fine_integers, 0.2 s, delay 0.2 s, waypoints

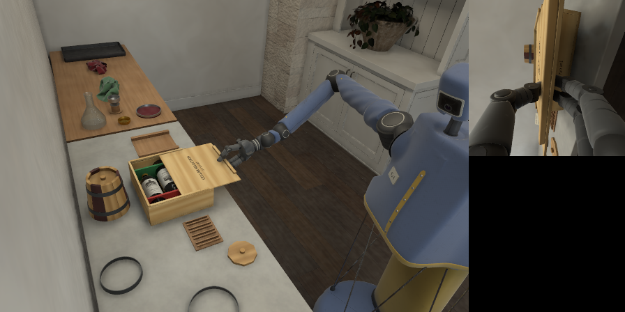R 758 -468 107, 91 37 -20, -18 -8 -98, 0, tips 0 -10 173, 15 13 176, -15 12 176. Base. Camera 887 858 1101, -12 -80 -59, -99 11 5
75751,-46813,10662,-15405,10232,-8492,29,0,-1028,17316,1517,1271,17587,-1517,1231,17644,0,0,0

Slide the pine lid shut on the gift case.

81051,-44383,10662,-15519,10344,-8442,0,0,541,16424,1517,-212,16945,-1517,-290,16990,-14,-3,-9
